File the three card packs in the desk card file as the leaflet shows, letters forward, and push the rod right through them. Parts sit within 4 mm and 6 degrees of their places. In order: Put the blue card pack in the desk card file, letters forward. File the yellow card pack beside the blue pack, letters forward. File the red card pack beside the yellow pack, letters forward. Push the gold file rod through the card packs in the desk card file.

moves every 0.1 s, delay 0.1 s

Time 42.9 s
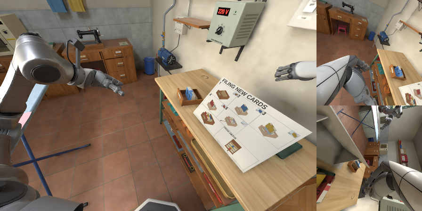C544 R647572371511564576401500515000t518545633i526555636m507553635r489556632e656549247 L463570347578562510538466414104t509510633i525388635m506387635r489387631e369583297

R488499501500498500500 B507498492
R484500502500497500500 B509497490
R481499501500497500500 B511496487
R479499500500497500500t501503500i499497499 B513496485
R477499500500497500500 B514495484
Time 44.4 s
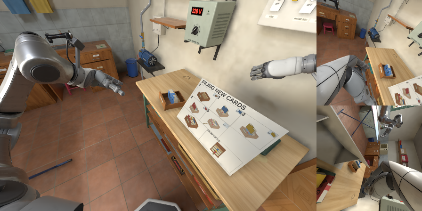C544 R617573373501564576400501501000t518545634i525555636m507554635r489556632e654551251 L463570346578562510538466414104t509510633i525388635m506387635r489387631e368584296

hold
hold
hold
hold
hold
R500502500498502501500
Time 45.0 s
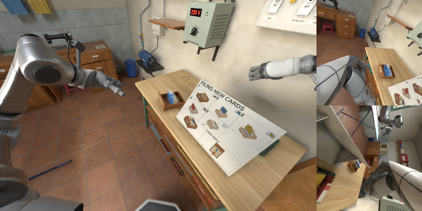C544 R617572373501565576400501501000t518545634i525556636m507554635r489556632e655551252 L463570347578562510538466414104t509510633i525388635m506387635r489387631e369584297

R501508504495505503500
R502516508490509507500
R503525513486514510500
R504532516482518512500
R503537518479522513500e491508527
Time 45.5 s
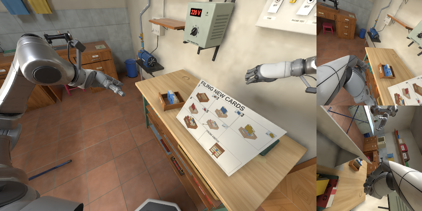C544 R619583378504579561403489521000t518545634i525556636m507554635r489556632e653554258 L463570347578562510538466414104t509510633i525388635m506387635r489387631e369584297

R501540520477525513500e489504530
R499540521477528513500t500504499
R497539520477529512500
R497536520479529510500t501503499e484505531
R497533519482528508500e484499529
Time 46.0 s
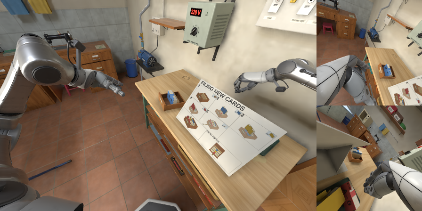C544 R618605387504598521428488568000t518545634i525556636m507554635r489556632e646557274 L463571346578562510539466414104t509510633i525388635m506387635r489387631e369583296

R497526517486526506500e485499526
R498520515489523504500e486500522
R498514512492518502500e487500520
R499509508495513501500e490500515
R500504503498507500500
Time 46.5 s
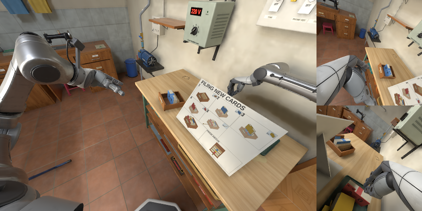C544 R617616394500600500458500591000t518545634i525556636m507554635r489556632e640556284 L463570346578562510538466414104t509510633i525388635m506387635r489387631e369583296

hold
R500499499
hold
hold
R499501499t500502499i499498499m500501500r500501500
R499504500t499494500i501506501m500509501r500508501
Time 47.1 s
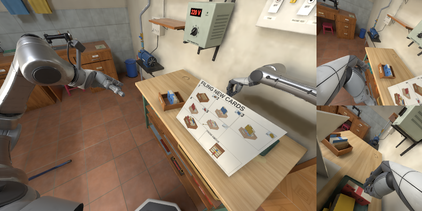C544 R617617394500600500459500591000t518545634i525556636m507554635r489556632e640557285 L463571346578562510538466414104t509510633i525388635m506387635r489387631e369584296

R499507501t497482500i502517501m501520502r500519501
R499508501t496477501i501520501m500522501r500524500
R499508501t497481500i499519499m499514499r500517499
R499508501m499510499r500509499
R499509501
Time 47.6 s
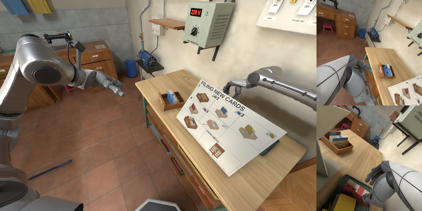C544 R617621395500600500459500591039t514522634i525578636m506577635r489580632e638559286 L463571346578562510538466414104t509510633i525388635m506387635r489387631e369584296

R499509501
R499508501
R499508501
R499509501
R499509501
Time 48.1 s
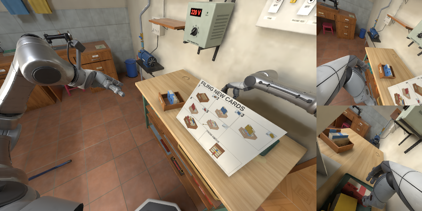C544 R616626396500600500459500591043t514521634i525580635m506581636r489581632e637562287 L463571346578562510538466414104t509510633i525388635m506387635r489387631e369584296

R499509501
R500509501
R500511500
R499513500500501500500
R499515499
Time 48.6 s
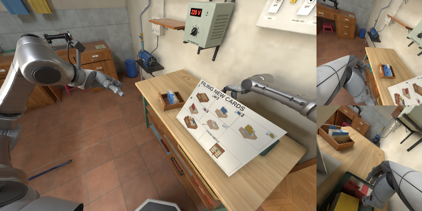C544 R616632397500600500460500592044t514521634i525580635m506581636r489581632e636566289 L463571346578562510538466414104t509510633i525388635m506387635r489387631e369584296

R500515499
R500513498
R499510499
R499506499
hold
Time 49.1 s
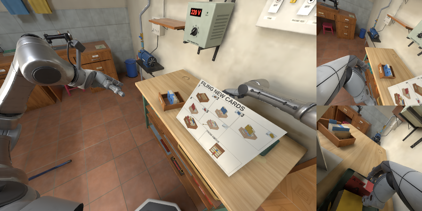C544 R616639397500600500460500592044t514521634i525580635m506581636r489581632e634569289 L463571346578562510538466414104t509510633i525388635m506387635r489387631e369584296

hold
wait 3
R501499498
hold
hold
hold
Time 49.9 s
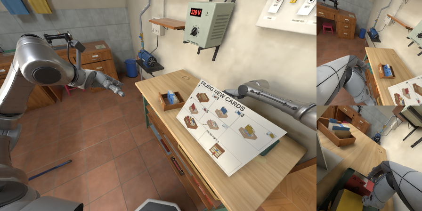C544 R616639397500600500460500592044t514521634i525580635m506581636r489581632e635569289 L463571346578562510538466414104t509510633i525388635m506387635r489387631e369584296

Rt501504500i500497500m500496500r500496500
Rt501507500i500493500m500493500r500493500
Rt502510500i500490500m500490500r500490500
Rt502510500i500490500r500494500
Rt500503499i499498499m500499499r500494500
Rt500508498i499497499m500499499
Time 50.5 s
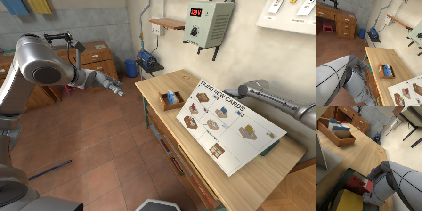C544 R616639397500600500460500592026t515529634i525571636m506572636r489572632e635569289 L463571346578562510538466414104t509510633i525388635m506387635r489387631e369584296

Rt501514496i499494498m500497498r500497499
Rt501515496i499493498r500497499
R500497500500501500500t501515496i499491498m500495499r500496499
R499495502500503500500t501515496m500495499r500497499
R498495504500506500500t501515496r500497499e496496506
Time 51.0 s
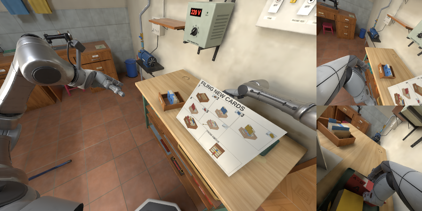C544 R616638398500600499462500592024t515531633i524571635m506571635r488570632e634569289 L463571346578562510538466414104t509510633i525388635m506387635r489387631e369584296

R497496504500510500500t501515496
R497496505501512500500t501515496
R497496505501513500500t500515496
R497498504500513500500t500515496
R497499504500512500500t500515496
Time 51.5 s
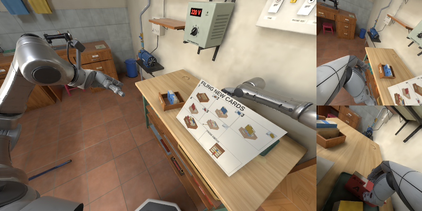C544 R615637401500600499482500598024t515530634i524571635m506571635r488570631e634568290 L463570346578562510538466414104t509510633i525388635m506387635r489387631e369584296

R498501503500509500500t500515496
R499502501500505499500t500515496
R499502499t500515496
Rt500515496
Rt500515496
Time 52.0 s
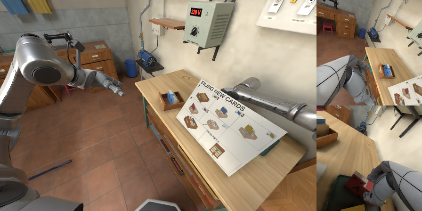C544 R614639402500600499490501600024t515530634i524571635m506571635r488570631e633570291 L463570346578562510538466414104t509510633i525388635m506387635r489387631e369584296

R500499499t500515496
Rt500515496
Rt500508498i500496499m500498499r500499500
Rt500501500i500501500m500500501r500500501
R500498499t500499500m500501500r500501500
Ri500501500m500501500
R500495499t500499500i500501500r500501499
R500489498i500501500m500502500r500502500
R500481498t499496500i500505500m500505500r500505500
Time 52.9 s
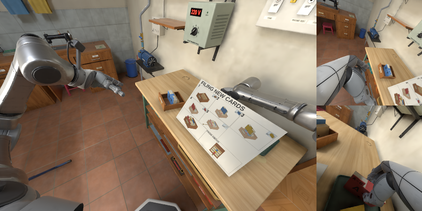C544 R615637402500600499490501600029t515528634i525573635m506573635r488572631e633569291 L463571346578562510538466414104t509510633i525388635m506387635r489387631e369584296

R500475498t499491500i500508500m500509500r500510500
R500472497500499500500t498489500i500511500m500511500r500512500
R500473495500497499500t498488500i500512500m500512500r500513500
R501479488500494498500t498489500i500512500m500511500r500512500e507484495
R502487480501490496500t498489500i500511500m500511500r500512500
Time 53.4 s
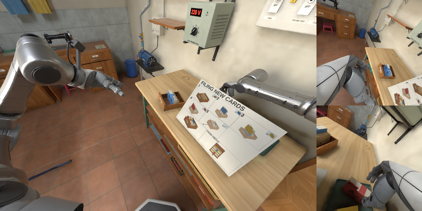C544 R615625400502600500486501599058t513514634i525588636m507588635r488589632e636562288 L463571346578562510538466414104t509510633i525388635m506387635r489387631e369584296

R503493474501486495500t498489500i500511500m500511500r500511500
R504498470501483495500t498488500i500511500m500511500r500511500
R504500470501482495500t498488500i500511500m500511500r500511500
R504501470501483495500t498489499i500509500m500511500r500511500
R505501471501483495500t498490499i500511499m500511500r500511499
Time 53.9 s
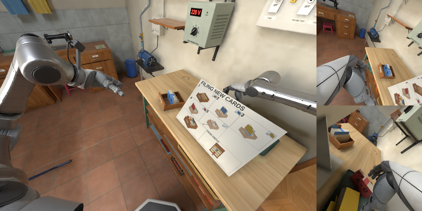C544 R617623386511599505459501591093t510496634i525606636m507605635r488606632e645557277 L463570346578562510538466414104t509510633i525388635m506387635r489387631e369584296

R507501473501483495500t499490497i500511497m500512498r500511497
R508503477501485495500t499489495i500511495m500511496r500511495
R507503482501488496500t499488494i500510494m500511494r501510495
R505502488500492498500t499488494i500508494m500511492r501509494
Rt499490496i500512492m500509493r500509494
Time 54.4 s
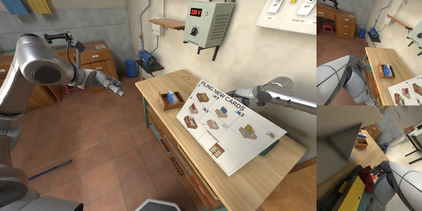C544 R621624376517598510439502579104t508479627i525620631m507623629r489623626e649554269 L463570346578562510538466414104t509510633i525388635m506387635r489387631e369584297

R501499498500499500500i500508494m500506496
hold
Rr500501499
hold
hold
R499505498t500497499i500502498m500503498r500503498
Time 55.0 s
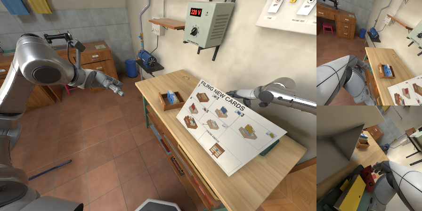C544 R621624376517598511438502578104t507473625i525628625m507628625r489629621e649554268 L463570346578562510538466414104t509510633i525388635m506387635r489387631e369583296

R499510498501500500500
R499517498m500502498
R499520498502499500500
R499522497502499500500
R499520498e498511503
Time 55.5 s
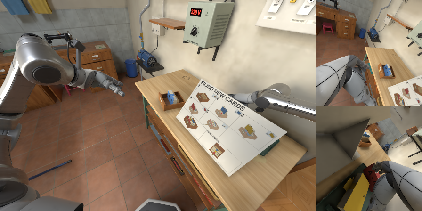C544 R621633375517598513437501578104t506471625i525630623m507631623r488632619e649559268 L463570346578562510538466414104t509510633i525388635m506387635r489387631e369583296

R498518498501500500500e498509502
R498516498e498508502
R499514498501500500500
R500512499
R500512499
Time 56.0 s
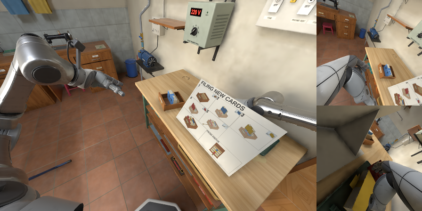C544 R620642375517598514437500578104t506471625i525630623m507631623r488632619e648563269 L463570346578562510538466414104t509510633i525388635m506387635r489387631e369583297

R500511499
R500509499
R500507499
hold
hold
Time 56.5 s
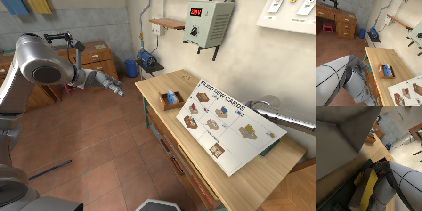C544 R620647375517598514437500578104t506471625i525630623m507631623r488632619e648566269 L463570346578562510538466414104t509510633i525388635m506387635r489387631e369583297

R499499499
hold
Rt500501500i500499501m500498501r500498502
Rt501505502i500496504m500495504r500494504
Rt501509503i500492506m500492506r500494504
Rt501510504i500495504m500496504r500494504
Rt500504502i500496502m500495503r500495503
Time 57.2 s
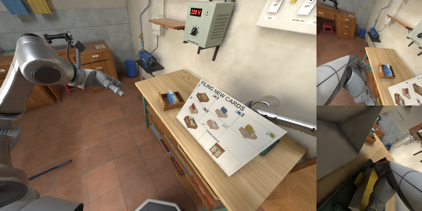C544 R620647375517598514437500578104t507475626i525626627m507625628r488626623e648566269 L463570346578562510538466414104t509510633i525388635m506387635r489387631e369583297

Rt499497499i500495502m500499500r500494504
Rt498496498i500493503
Rt499501501i500493504m500497501r500496503
Rt499506503i500494503r500497502
Rt499508503i500495502
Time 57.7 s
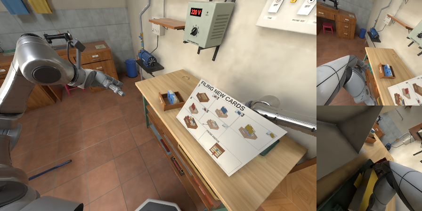C544 R620646375517598514437500578104t507475627i525622629m507622629r489619628e648566269 L463570346578562510538466414104t509510633i525388635m506387635r489387631e369583297

Rt500512503i500489505m500491505r500497501
Rt500517504i500486507m500491505r500495503
Rt500516504i500485507m500492504r500491502
Rt500516504i499483507
Rt499516504i499482506r500498500
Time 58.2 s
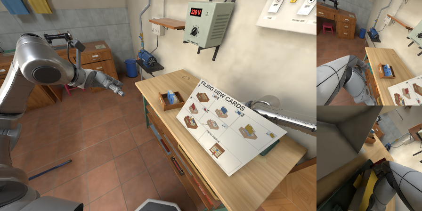C544 R620646375517598514437499578104t508479627i525623630m507615634r489614630e648566269 L463570346578562510538466414104t509510633i525388635m506387635r489387631e369583297

Rt499518505i499478507r500496501
Rt499518505m500495501r501495502
Rt499519504i499478507m500493501r501500500
Rt499521505r501500500
Rt499522505i498478507r501499500
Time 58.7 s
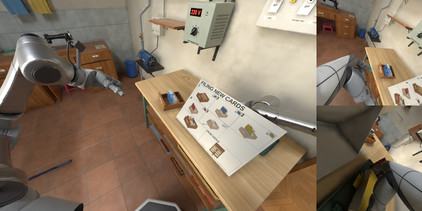C544 R620646375517598515437499578104t508480628i525622631m507616634r489615630e648566269 L463570347578562510538466414104t509510633i525388635m506387635r489387631e369583297

R500497499t499522504i498476507m500492501
R500492499t499523505r500497501
R500485499t499524505i498474508m500491501
R499480499t498523504m499489501
R499478499t498525504r500494501
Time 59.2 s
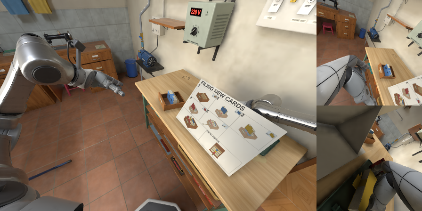C544 R620643375517598514437500578104t508482629i525620632m508617634r489612631e648563268 L463570346578562510538466414104t509510633i525388635m506387635r489387631e369583296

R499481499t498526504m499488501
R500488499t498526504i499474507r500495501
Rt498528504i499473507m498487501r500495501
Rt498529504i499472507m498486501
Rt498530504
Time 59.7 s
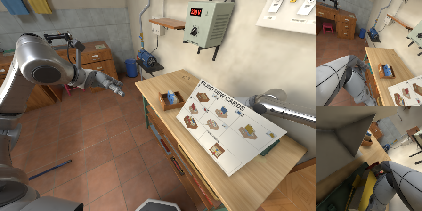C544 R621637375517598514437500578104t508483629i525620632m508617634r489609631e649560268 L463570346578562510538466414104t509510633i525388635m506387635r489387631e369583296

Rt498530504
Rt498530504i499474507
R499497498t497530504
R498489497499500501500t497530504
R498480495497500503500t497529503i499472507
R497470491495501506500t497529503
R497465486494501508500t497529503i499473507
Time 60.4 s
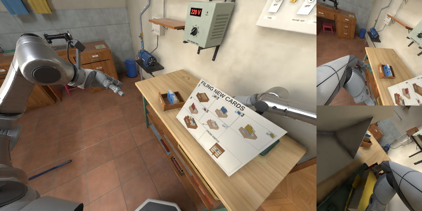C544 R620632373514598511437500578104t508484630i525621631m507618634r489610631e650556267 L463570346578562510538466414104t509510633i525388635m506387635r489387631e369583296

R497465482492501510500t496528503i500475507r500494501
R497470477491501512500t496527503
R498478475490502513500t496527503i500473508e503487492
R500486473489502513500t496527503i499472508r501493502e503491490
R501493472489501513500t495527502i499471508e503498490
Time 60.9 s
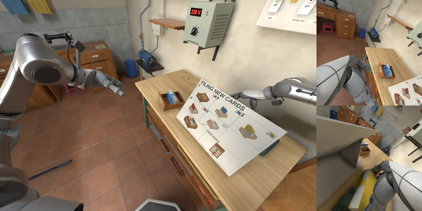C544 R618618363495600497439500580104t508485631i525622631m507619633r489610631e652548260 L463570346578562510538466414104t509510633i525388635m506387635r489387631e369583296

R503500471489501514500t495527502i499471508e503503492
R504505470489502515500t495527502i499472508r500494501e503505491
R506509471489502515500t495526502i499474508e502507491
R507512472490502514500t495526502e502509493
R509515472490501514500t494526502i499472508
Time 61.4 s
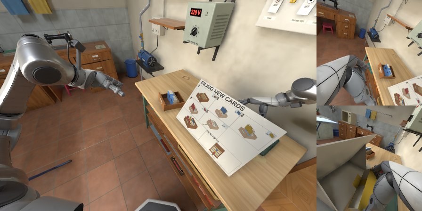C544 R619620348470593479442500581104t508485631i525623630m507619633r489611632e654550254 L463570346578562510538466414104t509510633i525388635m506387635r489387631e369584296

R511517473489501515500t494526502r501494501
R512518475489502515500t494526502
R515519478489502514500t494525502i500473508r501493501
R518519481490502514500t494525502
R522517487491501514500t493525502i500472508
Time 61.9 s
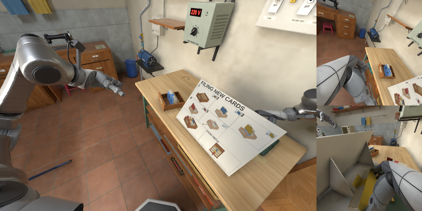C544 R625629335448578465444500583104t508485631i525622631m508619633r489610632e654560254 L463570347578562510538466414104t509510633i525388635m506387635r489387631e369584297

R524514492491501513500t493525502
R523511498492501511500t493525502e487532524
R520510501494501508500t493525502e486532526
R513510500496500505500t493525502e487526520
R505509499t493524502i499472508r501492502e491517514
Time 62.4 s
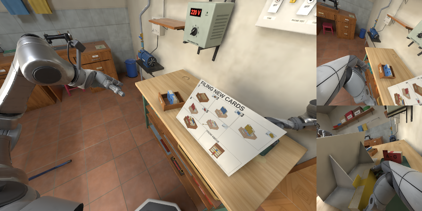C544 R636635332433560457446500584104t508485631i526622631m508619633r489611632e648574263 L463570346578562510538466414104t509510633i525388635m506387635r489387631e369584296

Rt492524502
R499500499t492524502
Rt492524502r501493501
Rt492524502
Rt492524502
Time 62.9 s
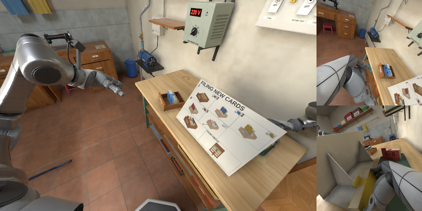C544 R637637332432559456446500584104t508485631i525622631m508619633r490610632e648576264 L463570346578562510538466414104t509510633i525388635m506387635r489387631e369584296

Rt492524502i499471508
Rt492524501
Rt491523501
Rt491523501i499472508
R498498500t491523501i499473508r501492502
Rt491523501
Rt491523501i499472508
Rt491522501i499471508r501493501
Rt491522501
R500500499500500501500t490522501i499472508
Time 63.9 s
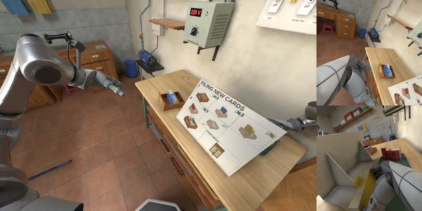C544 R636637332432559456446500584104t508485631i525622631m508619633r490610632e648576264 L463570346578562510538466414104t509510633i525388635m506387635r489387631e369584296

R501504499499500501500t490522501
R501506499498500501500t490522501
R501507499498500501500t490522501r501492502
R500506499499500501500t490522501
R499505499t490522501
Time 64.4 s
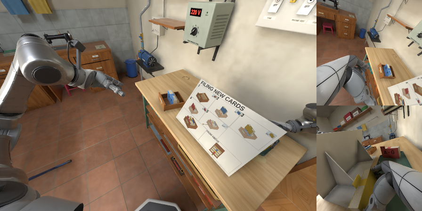C544 R637640332431557455446501584104t508485631i525622631m508619633r490610633e645579268 L463570346578562510538466414104t509510633i525388635m506387635r489387631e369584296

R499502499t490522501
Rt490522501i500471508
Rt490522501
Rt490522501
Rt490522501
Rt490522501
Rt490522501
Rt495511501i500486505m499492501r500496501
Rt500501500i500499500m500500501r500500501
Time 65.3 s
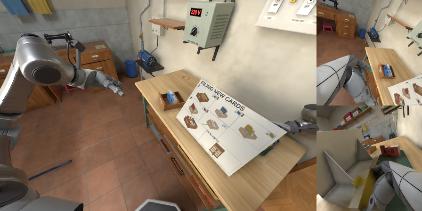C544 R637641332431557455446501584104t508485631i526622631m508619633r490610633e645580269 L463570346578562510538466414104t509510633i525388635m506387635r489387631e369584296

Rt500499500i500501500m500501500r500501500
Rt500499499m500500499r500501499
Ri501500500m500499499r500501499
Rt500500499i500500499m500500499r500502499
Rt500496498i500503497m500503497r500506497
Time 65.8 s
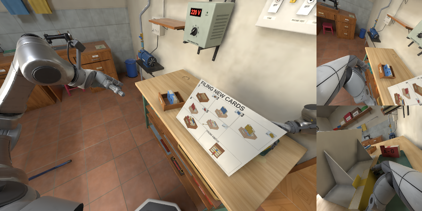C544 R637641332431557455446501584104t508482629i526625629m508622632r490612632e645580269 L463570346578562510538466414104t509510633i525388635m506387635r489387631e369584296

Rt499492496i499506494m499506494r500514491
R499495499501500499500t499488495i499507493m498508491r499516489
R499489498502500498500t499489494i499507493m498509491r499515490
R499481498504500495500t499490492i500507493m499509492r499512491
R498474498505499492500t500493493i500506495m500507495r500509493
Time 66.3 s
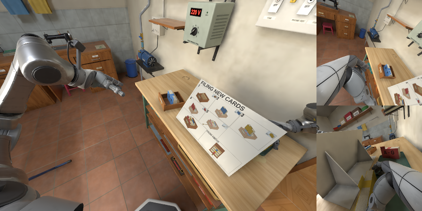C544 R637638332433560456446501584104t506467621i525633620m506633621r489631619e647576264 L463570346578562510538466414104t509510633i525388635m506387635r489387631e369584296

R498471498507499490500t500497495i500503497m500504497r500506495
R497473498509499488500t500499498
R497477498511500487500
R497479498512500486500e510468474
R497481497512499485500e508469475
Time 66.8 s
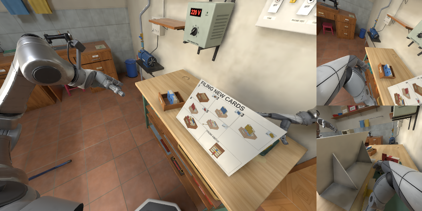C544 R637626332450580467444499583104t506465618i525636617m506637618r489637614e655561251 L463571347578562510538466414104t509510633i525388635m506387635r489387631e369584297

R497481497511499485500
R497482497511499485500
R497481498512499485500t500499500
R497484497511499487500
R497487498508499490500
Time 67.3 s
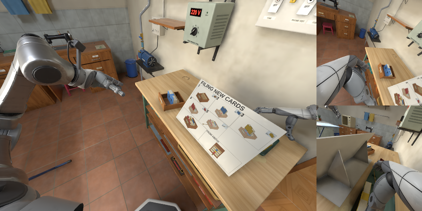C544 R637618332474595484442498582104t506465618i525636617m506637618r489637614e657547238 L463570347578562510538466414104t509510633i525388635m506387635r489387631e369584297

R498491498505500493500
R499495499503500497500
hold
hold
hold
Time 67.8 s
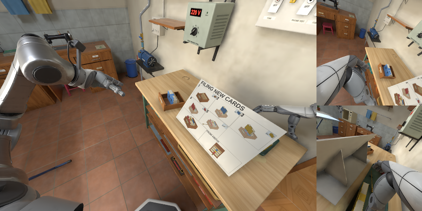C544 R637616332480597489442497581104t506464618i525636617m506637618r489637614e657544236 L463570347578562510538466414104t509510633i525388635m506387635r489387631e369584297

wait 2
R501500499500500499500
R504502499500501497500
R508505500499502495500
R512508500499503493500
R516511500499504491500
